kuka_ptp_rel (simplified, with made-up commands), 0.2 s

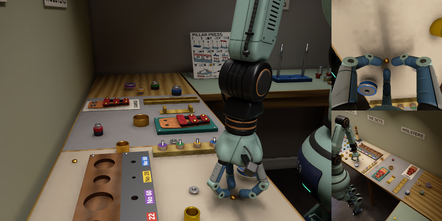R joints -28 24 140 -24 10 74, 257 147 13, 0 -1 -100, 92 -39 1, 23, tips 0 -20 133, 17 10 132, -17 10 133. Torso joints 272. Base. Camera 336 659 379, 12 -93 -33, -99 -13 0

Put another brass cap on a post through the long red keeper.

PTP_REL {A1 0.27, A2 0.88, A3 -0.19, A4 0.65, A5 -0.64, A6 -0.86}
GRIP(19.3)
SET_thumb({thumb_x 0.0, thumb_y 3.0, thumb_z -1.0})
SET_index({index_x -2.6, index_y -1.8, index_z -1.9})
SET_middle({middle_x 2.5, middle_y -1.8, middle_z -1.4})
